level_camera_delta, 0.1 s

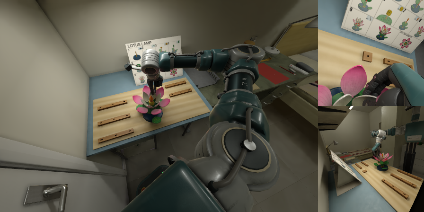R -36 458 414, 0 96 -29, 12 29 95, 1, tips 15 39 125, 24 56 125, 6 55 126, -10 43 56, -22 42 51. Base. Head -37 55. Camera 626, 0 82 57, 100 0 0

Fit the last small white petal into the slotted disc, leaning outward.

R500500500500500500513t500491500i500508501m500508500r500500502l500499503 B500500500 E501500
